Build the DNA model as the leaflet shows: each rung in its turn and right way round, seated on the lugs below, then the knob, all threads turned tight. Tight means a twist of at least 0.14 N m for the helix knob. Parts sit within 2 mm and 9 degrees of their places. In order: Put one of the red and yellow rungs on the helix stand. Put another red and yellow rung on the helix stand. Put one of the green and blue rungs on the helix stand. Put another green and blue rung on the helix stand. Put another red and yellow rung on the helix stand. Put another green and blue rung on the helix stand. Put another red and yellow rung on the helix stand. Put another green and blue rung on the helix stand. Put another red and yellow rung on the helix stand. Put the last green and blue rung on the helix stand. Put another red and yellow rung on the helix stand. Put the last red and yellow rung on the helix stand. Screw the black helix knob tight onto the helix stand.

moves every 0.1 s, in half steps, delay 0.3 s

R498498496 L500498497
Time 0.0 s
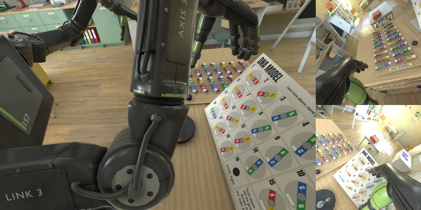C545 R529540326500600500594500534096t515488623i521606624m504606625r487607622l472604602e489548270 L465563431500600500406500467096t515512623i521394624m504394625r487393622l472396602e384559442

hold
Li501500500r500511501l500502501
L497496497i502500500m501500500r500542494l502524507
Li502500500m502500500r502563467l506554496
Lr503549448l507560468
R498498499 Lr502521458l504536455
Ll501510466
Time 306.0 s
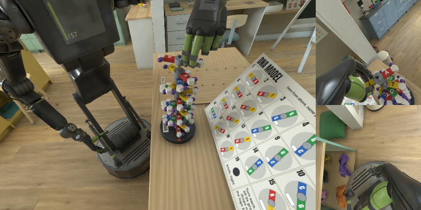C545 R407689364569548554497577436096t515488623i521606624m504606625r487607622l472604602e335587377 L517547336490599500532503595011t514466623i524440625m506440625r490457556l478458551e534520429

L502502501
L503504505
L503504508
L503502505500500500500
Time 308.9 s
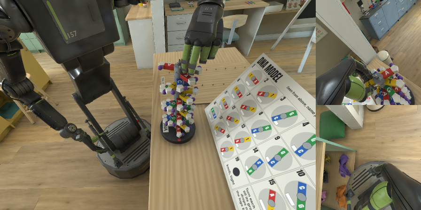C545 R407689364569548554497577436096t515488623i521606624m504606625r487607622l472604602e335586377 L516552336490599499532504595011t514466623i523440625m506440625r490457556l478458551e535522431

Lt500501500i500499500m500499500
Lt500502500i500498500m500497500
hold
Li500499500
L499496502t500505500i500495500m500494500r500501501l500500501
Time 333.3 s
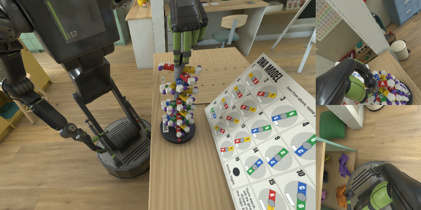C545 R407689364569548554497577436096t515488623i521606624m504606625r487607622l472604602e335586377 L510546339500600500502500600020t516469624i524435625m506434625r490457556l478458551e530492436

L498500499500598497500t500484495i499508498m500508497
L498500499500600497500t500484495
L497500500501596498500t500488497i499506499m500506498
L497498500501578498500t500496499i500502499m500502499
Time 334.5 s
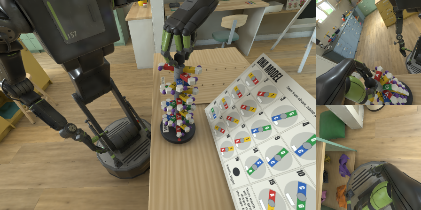C545 R407689364569548554497577436096t515488623i521606624m504606625r487607622l472604602e335587377 L510546338501600500578499563025t516472624i524432625m506432625r490457556l478458551e533511424

L494496500497414500500e478406534
L497496500500420500500
L497498500500420500500e471430496
L498500499499416502500
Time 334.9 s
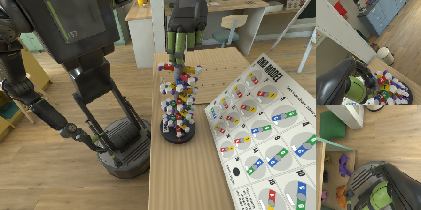C545 R407689364569548554497577436096t515488623i521606624m504606625r487607622l472604602e335586377 L510546339500600500525500597024t516472624i524433625m506432625r490457556l478458551e533501434

L497498500499412502500
L497498500500406500500t500501500r500501502l500501501e461446445
L497498497500400500500t500502500i500499500l500502502
L497498497500396500500e447458414
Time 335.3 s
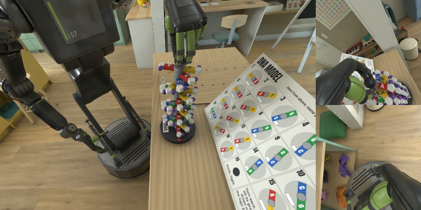C545 R407689364569548554497577436096t515488623i521606624m504606625r487607622l472604602e335587377 L509546339500600500466500594024t516472624i524433625m506432625r490457556l478458551e527486434

L498498499499392502500r500500502l501500502
L498498499500390503500l501500502e441480409
L498500499502390501500r500500502
L497500500502392501500m500499500
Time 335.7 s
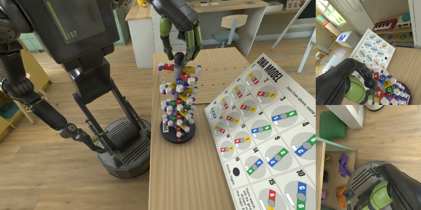C545 R407689364569547554497577436096t515488623i521606624m504606625r487607622l472604602e335587377 L509546338500600500411500546027t516474624i524432625m506432625r490458558l478460553e518476420

L499500502500392503500t499501500r500500502l500500502e458520423
L499500502500392503500e457522431
L499500502502402501500t499497500i500504500m501504500r500501505l501501504
L499500502500424500500i500499500
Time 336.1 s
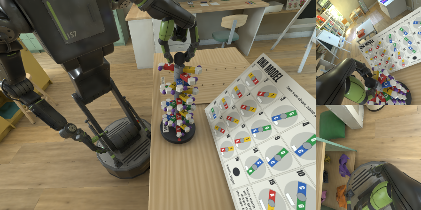C545 R407689364569547554497577436096t515488623i521606624m504606625r487607622l472604602e335587377 L509546338500600500405500467027t516474624i524432625m506431625r490459560l478460555e506475402

L500500503500452500500t500500501i499500500m500501500
L500500503499478502500t501498499i499502499m500501499
Lt501490497i499507498m500504498r500500498l500499498
Lt502483495i499510498m500508497r500500497l500500497
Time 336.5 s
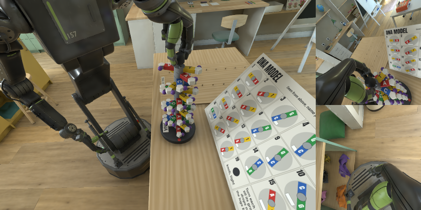C545 R407689364569547554497577436096t515488623i521606624m504606625r487607622l472604602e335587377 L509545338500600500444500417024t515472624i524431625m507433625r490460565l479461559e500480390

Lt501486496i499508498r500500497l501500497
Lt501486496i499509498r500500497l501499498
L499496502500500500500t501485496i499510498m499508498r500500497l501499498
L500496503l500500498
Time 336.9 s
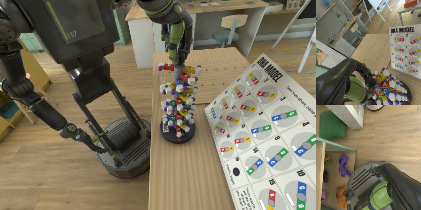C545 R407689364569547554497577436096t515488623i521606624m504606625r487607622l472604602e335587377 L509546338500600500449500414020t516469623i523433625m507434624r490460563l479461556e500482389

Lt501485495r500499497l500500498
Lm500508497l500500498
L500498503t501486495i499509497m500507497r500499497l500499498
Lt501487496i499508497l500499498
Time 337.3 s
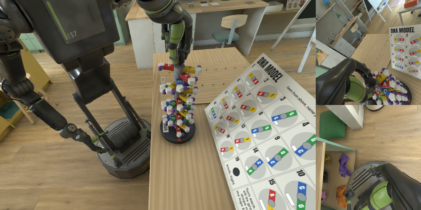C545 R407689364569547554497577436096t515488623i521606624m504606625r487607622l472604602e335587377 L509546338500600500449500414020t515469624i523434625m506434625r490460560l479460554e500482389

L500498503500502500500t501488497i499507498m500506498r500499498
L500496503500518500500t501487496i499508498l500499499
L500496503500540500500t501485495m500507497r500499499
L500496503498566499500t501484495i499510498m500508497
L500496503498586499500
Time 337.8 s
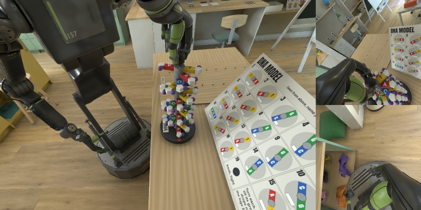C545 R407689364569547554497577436096t515488623i521606624m504606625r487607622l472604602e335587377 L509546338499600500447500415020t515470624i523434625m506435625r490458556l478459551e500481390

L500496503500596500500e525470556
L502496501501598498500t501486496
L502496501498596499500t501487497i499508498m500507498
L502496501498596499500t501488497i499507498m500506498e543492575
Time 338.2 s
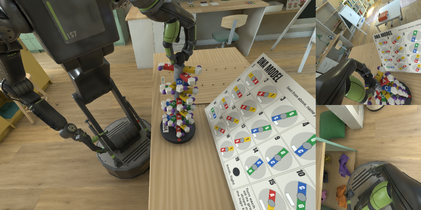C545 R407689364569547554497577436096t515488623i521606624m504606625r487607622l472604602e335587377 L509546338500600500412500453020t515469624i524434625m506435625r490457556l478458551e504475399

L502496501500598500500t501489497
L500496500500598500500t501490497i499505498m500504498
L500498500500598500500t501492498i499505499m500504499e551528582
L502498501498598499500i500504499m500503499
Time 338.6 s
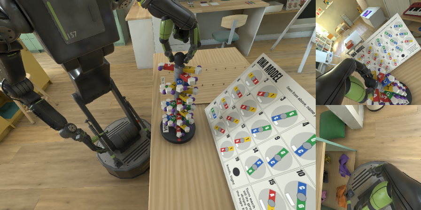C545 R407689364569547554497577436096t515488623i521606624m504606625r487607622l472604602e335587377 L510546339500600500401500515020t515470624i524435625m506435625r490457556l478458551e511474410

L502496501498594499500t501491498
L500498500500590500500t501492498e535546554
L500498500500586500500
L500498500498584499500t501493498i499504499
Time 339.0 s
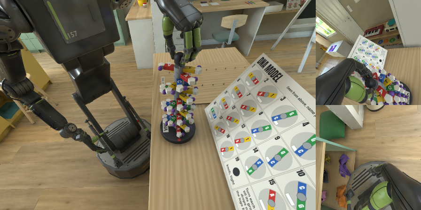C545 R407689364569548554497577436096t515488623i521606624m504606625r487607622l472604602e335586377 L510546339500600501436499577021t515471624i523434625m506435625r490457556l478458551e522479427

L500498500498584499500e533584508
L500498500501586498500e533608486
L502500501501590498500t500491498i499505499
L499500502500594500500t500490497i499506498m500504498
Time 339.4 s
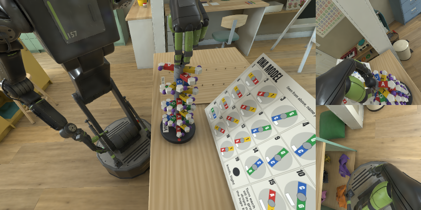C545 R407689364569548554497577436096t515488623i521606624m504606625r487607622l472604602e335586377 L510546339500600500503500600021t516471624i524434625m506435625r490457556l478458551e531495436

L499500502500598500500i499507498
L499500502500600500500
L499500502498596499500t500493498i499505499m500504499
L497498503498576499500t500498500i500501500m500501500e478502431
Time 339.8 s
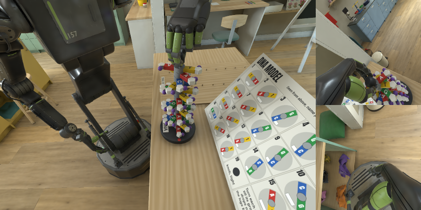C545 R407689364569548554497577436096t515488623i521606624m504606625r487607622l472604602e335586377 L510546338500600500558500582021t516470624i523434626m506435625r490457556l478458551e533508430

L497498503501548498500t500501500i500499500m500499500
L497498503501504498500t500503500i500497500m500497500
L499498504500462500500
L500498506500424500500e523494571
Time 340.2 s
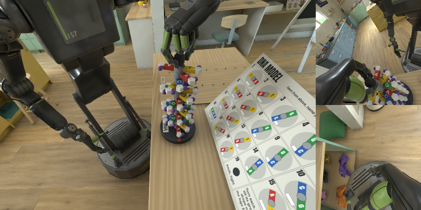C545 R407689364569548554497577436096t515488623i521606624m504606625r487607622l472604602e335587377 L510546338499600499596501529021t516470624i523434625m506434625r490457556l478458551e530512414

L502498504500402500500r500501501l500501501
L500496503498394499500t500501500r500502503e514470584
L499496502498396499500l500501501e503450572
L496496502497404500500l500500501
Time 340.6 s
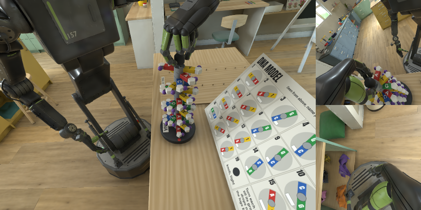C545 R407689364569547554497577436096t515488623i521606624m504606625r487607622l472604602e335587377 L510546338500600501587500548027t516473624i523431625m506432625r490457556l478458551e531511420

L496496499497410500500i500501500r500500502l501500501e489442530
L497498500499412502500l501500502
L497498500499414502500
L496498499499412502500t500501500r500500502l500501503
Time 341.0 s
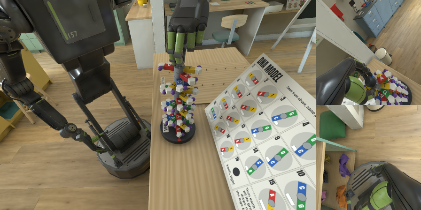C545 R407689364569548554497577436096t515488623i521606624m504606625r487607622l472604602e335587377 L510546339501600501531499595028t516474624i523430625m506431625r490459559l478459552e533503434

L497496497500406500500
L497498497500400500500r500500502l500501503e466450436
L497498497500396500500r500500502
L497498497500392500500r500500502
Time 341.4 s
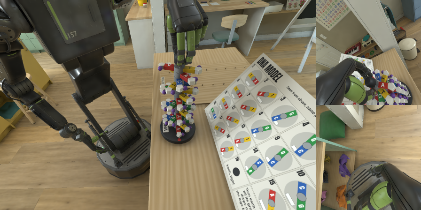C545 R407689364569548554497577436096t515488623i521606624m504606625r487607622l472604602e335587377 L510546339500600500467499595028t516474624i523431625m506431625r490459561l478460555e530492434

L497498500500390500500m500499500r500500502l500500502e447468406
L497500500502390501500r500500502e439470409
L498498499502390501500
L497500500502392501500r500500501l501500501
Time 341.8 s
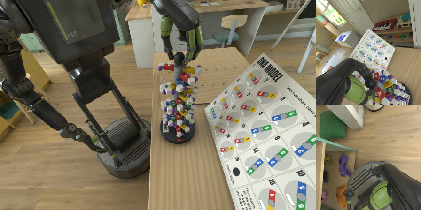C545 R407689364569548554497577436096t515488623i521606624m504606625r487607622l472604602e335587377 L510546338500600500411500546029t515475624i523431625m506431625r490459563l478461557e522484418

L499500502502392501500e458518429
L500500503502394501500t500497500i500505500m500504500e453510438
L500500500499412502500m500505500e461508453
L500498500499438502500t499497501
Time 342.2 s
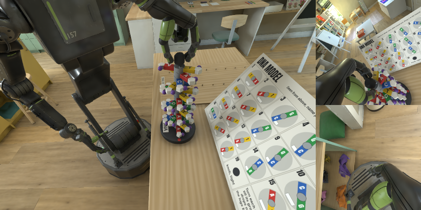C545 R407689364569547554497577436096t515488623i521606624m504606625r487607622l472604602e335587377 L510545338500600500405500468029t515475624i523431625m506430625r490459565l478461559e510481400

L497498503500484500500t499500500i500502499m500500499
L497500503500528500500t500494498i499505498m500503498r500500499l500500499
L497498503500564500500t501489497i499507498m500506498r500500497l500500497
L499496504500586500500t501485496i499509498m499508498e520470547
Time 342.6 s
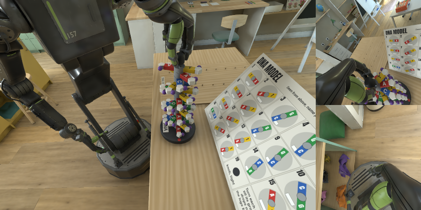C545 R407689364569547554497577436096t515488623i521606624m504606625r487607622l472604602e335586377 L510545338500600500444500417024t515472624i524434626m506433626r490459566l479461560e503484390

L497496503500596500500t501484495i499511497m499508497r500500497l501500497
L497496503500600500500t501483495i498512497m500509497r500500497
L500496503500600500500t501484495m500508497l501499498e539484571
L500496503498598499500t501486496i499511497r500500497l500500498
